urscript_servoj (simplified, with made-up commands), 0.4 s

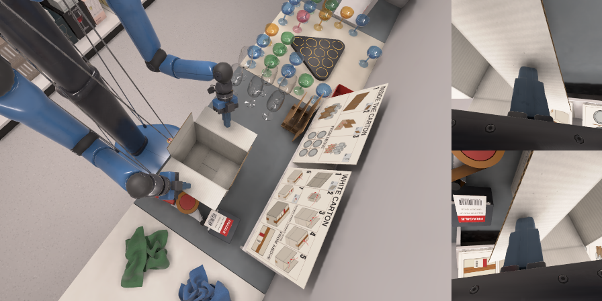R joints 9 -1 117 24 -93 -26, 499 -192 261, 41 35 -84, -43 89 15, 0. L joints 1 5 109 25 -92 -28, 528 127 256, 34 -42 -84, 58 80 -16, 0. Torso joints 822. Base. Camera 641 -275 1105, -7 32 -94, 90 42 7
right: servoj([0.1588, -0.0170, 2.0432, 0.4190, -1.6235, -0.4625])
right: rq_move(255)
left: servoj([0.0128, 0.0841, 1.9074, 0.4365, -1.6071, -0.4956])
left: rq_move(255)
set_torso([0.822])
set_base([0.000, 0.000, 0.0000])

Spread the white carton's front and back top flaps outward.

right: servoj([0.0493, -0.0188, 2.1713, 0.4388, -1.6820, -0.4696])
left: servoj([-0.1151, 0.1586, 1.9587, 0.3804, -1.6796, -0.3432])
left: rq_move(253)
set_base([0.000, 0.000, -0.0002])
